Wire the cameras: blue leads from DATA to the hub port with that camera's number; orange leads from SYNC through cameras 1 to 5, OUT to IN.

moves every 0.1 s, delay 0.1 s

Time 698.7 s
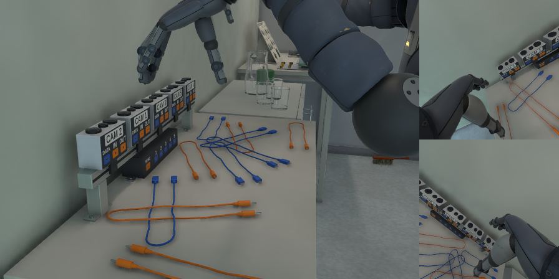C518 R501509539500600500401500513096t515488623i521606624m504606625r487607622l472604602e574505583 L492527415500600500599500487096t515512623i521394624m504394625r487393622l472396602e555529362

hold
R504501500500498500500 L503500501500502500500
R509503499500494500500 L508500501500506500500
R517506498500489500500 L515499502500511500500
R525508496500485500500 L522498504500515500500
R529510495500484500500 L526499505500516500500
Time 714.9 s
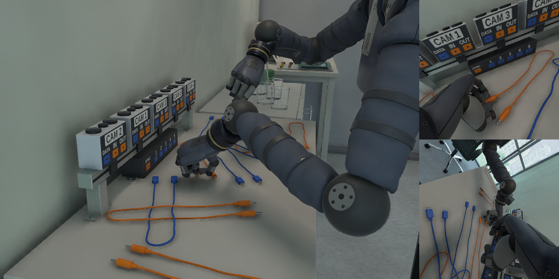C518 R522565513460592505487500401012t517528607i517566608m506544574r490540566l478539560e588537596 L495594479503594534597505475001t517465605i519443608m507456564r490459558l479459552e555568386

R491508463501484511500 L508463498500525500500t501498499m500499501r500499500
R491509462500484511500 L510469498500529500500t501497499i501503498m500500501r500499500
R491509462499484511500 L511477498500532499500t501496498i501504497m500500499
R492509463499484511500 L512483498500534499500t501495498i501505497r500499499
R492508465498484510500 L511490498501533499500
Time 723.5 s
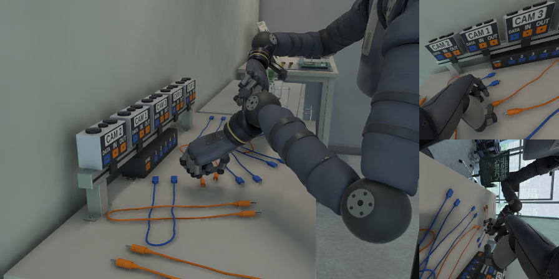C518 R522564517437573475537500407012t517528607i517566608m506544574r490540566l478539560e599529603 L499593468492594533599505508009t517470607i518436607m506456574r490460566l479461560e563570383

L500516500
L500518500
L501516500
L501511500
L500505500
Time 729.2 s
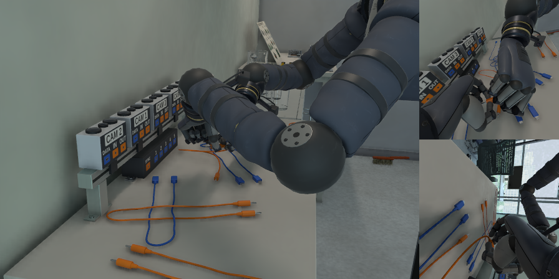C518 R509580478432569475535500406004t517534606i518561607m506543574r490540566l479539560e574552577 L505580477530594517537505407001t518465606i519444609m507455566r490458558l478459552e534547376

Rt500501500i500499500
Ri500499500
Rt500501499i500498499l501500499
Rt500499500i500500501l501500500
R499499500t500499501i500500501
R498499499t500503501i500495500
Ri501494500
Rt500504500i501494500
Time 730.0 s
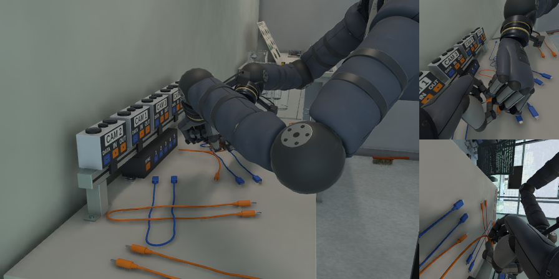C518 R509580478432569475535500406000t518536607i518556608m506543574r490540566l479539560e574552577 L505580477530594517537505407001t518465606i519444609m507455566r490458558l478459552e534547376

Rt500499499i500499499
Rt500501498i500498497m500500499r501500499l500500499
Rt501502498i501497497m500500497r501500497l500500497
Ri501496498l501500497
Rt500503499m500500497r500500497
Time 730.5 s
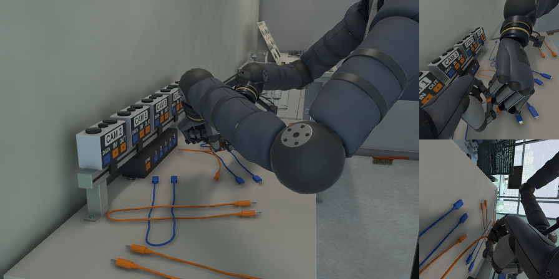C518 R509580478432569475535500406000t518536606i519555607m506543572r491540563l479539557e574552577 L505580477530594517537505407001t518465606i519444609m507455566r490458558l478459552e534547376

Rm500500497r500500497l501501498
Rm500500497l500500498
Rm500500497r500500497l500500498
Rm500500497l500500498 Lt500498499i500502499
Lt500499500i500501500
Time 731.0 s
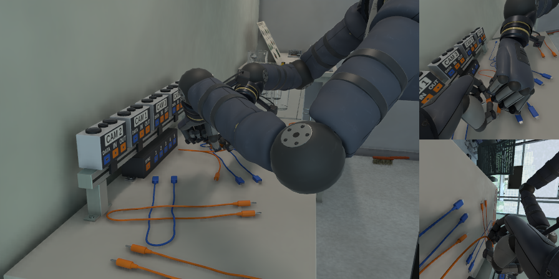C518 R509580478432569475535500406000t518536606i519555608m506544567r491540559l479539554e574552577 L505580477530594517537505407001t518466606i519443609m507455566r490458558l478459552e534547376

Rm500501498r499501499l500501499 Lt500502500i500499500
Lt500503500i500497500
Lt500504501i500496500
Ri500496498m500500499r500501499l500501499 Lt500507500i499491499m500501502r500500502l500500502
Rt500502499i500497499r500502499 Lt500507501i499491499m500501505r500502503l501502503
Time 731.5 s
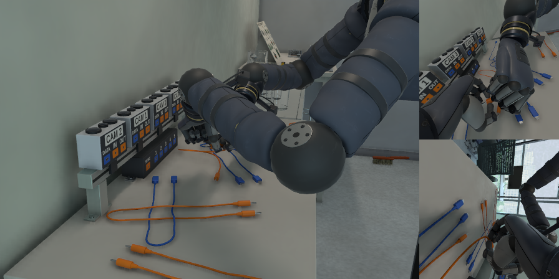C518 R509580478432569475535500406000t517536606i519555608m506545565r490541558l478541553e574552577 L505580477530594517537505407009t518471607i518438609m507456566r490458558l478459553e534547376

Rm500500501r500501501l500500501 Lt499504499m500500506r500503504l501502503
Rm500500502 Lm500500505r500502504l501502503
Rm500500503l501499502 Lr500500502l500500502
Rr500500501 Lm500500502r500500502l500500502
Lr500500502
L498496496l500500502
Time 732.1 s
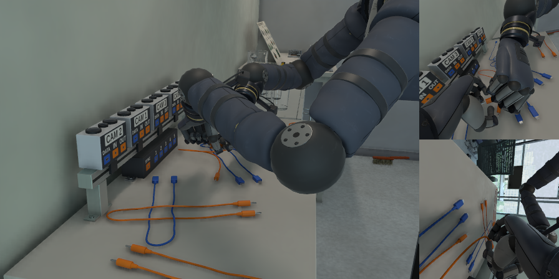C518 R509580478432569475535500406000t517536606i519555608m507544567r490542560l479540554e574552577 L505580477530594517537505407016t517475606i517431608m507456574r490461564l479462558e534547376

L494489488499500501500
L490484475499500502500r500499501
L486483460499500502500
R500501500500503500500 L485485450499500502500
R499504501500509499500 L484487446498500502500
